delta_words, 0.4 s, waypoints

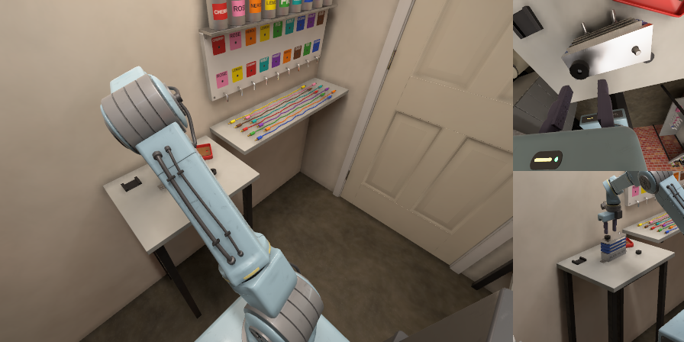R -293 484 605, 0 100 0, 79 0 61, 40. Base. Camera 635, 0 69 72, 100 0 0

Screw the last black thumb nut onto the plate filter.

R right 26 down 11 away 5 ccw 48 B500500500
